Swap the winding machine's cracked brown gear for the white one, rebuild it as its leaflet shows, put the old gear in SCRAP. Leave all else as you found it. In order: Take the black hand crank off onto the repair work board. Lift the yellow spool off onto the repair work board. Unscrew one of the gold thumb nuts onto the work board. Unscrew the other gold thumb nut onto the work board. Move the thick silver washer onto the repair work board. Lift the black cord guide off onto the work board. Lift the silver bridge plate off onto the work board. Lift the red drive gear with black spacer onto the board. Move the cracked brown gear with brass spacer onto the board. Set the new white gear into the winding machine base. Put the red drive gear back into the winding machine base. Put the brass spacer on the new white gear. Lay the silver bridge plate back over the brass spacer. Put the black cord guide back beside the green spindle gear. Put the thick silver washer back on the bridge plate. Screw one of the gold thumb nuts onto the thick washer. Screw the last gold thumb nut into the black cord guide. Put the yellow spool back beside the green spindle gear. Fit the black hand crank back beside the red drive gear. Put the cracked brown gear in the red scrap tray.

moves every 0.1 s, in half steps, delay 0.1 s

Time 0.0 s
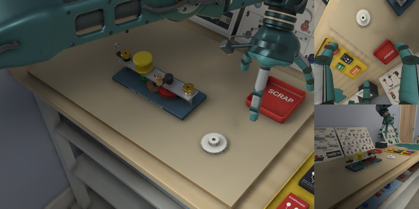C547 R544684424500600501551500586148t500416653i573542653m427542653e499607408

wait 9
R501502502500498500500
R507508505504488500500t500506500i495497500m505497500
R515516510511478499500t500512500i490494500m510494500
R519520510512470498500t500511500i490494500m510494500e492546490
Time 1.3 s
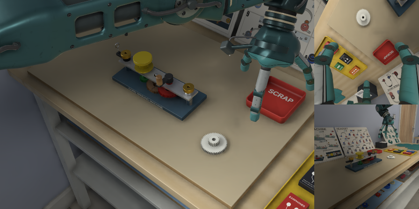C547 R545685425500600502548499588148t500418653i571541653m429541653e498609407

R515522507512466498500t500509500i491495500m509495500e482574487
R511520503510464497500t500506500i491495500m509495500
R506516499509464495500t500505500i491495500m509495500
R502514495507464496500t500505500i491495500m509495500
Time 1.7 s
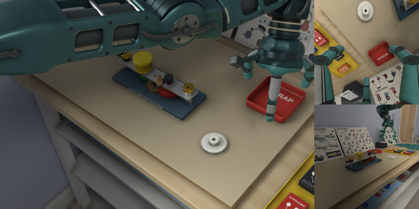C547 R548689427500599510526490596119t500431653i558534653m442534653e496621405

R496514489505464497500t500507500i491495500m509495500
R491510484504464495500t500508500i490494500m510494500
R484510479502464495500t500508500i490494500m510494500
R479506475500464496500t500508500i490494498m510494498
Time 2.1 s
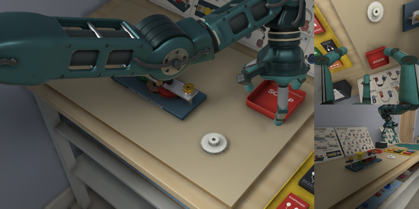C547 R547692425499599515500485599096t500439653i547527653m453527653e490635402

R477502470498464496500t500508499i490494492m510494492
R471500463495464496500t500508500i490494488m510494488
R465500457493464495500t500509499i490494487m510494487
R460496451491464496500t500512492i490494491m510494491
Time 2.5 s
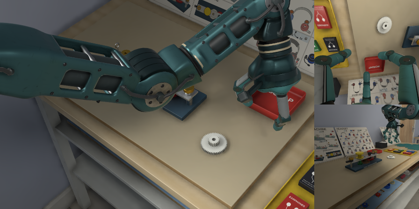C547 R542692418499599513473487595068t500450652i533519645m467519645e482648397

R455492447489466497500t500512488i491495495m509495495
R451490445487468498500t500512486i498499498m502499498
R452490446487470498500t500511492i497498500m503498500
R464490458490478499500t500508496i498499500m502499500
